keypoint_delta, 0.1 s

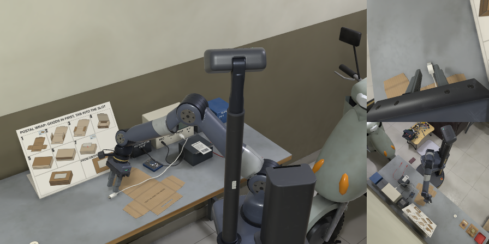R -312 1185 1387, -30 92 -25, -63 1 77, 34. Base. Camera 1241, -1 53 85, 100 2 0

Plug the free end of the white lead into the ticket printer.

R500505501 B500500500
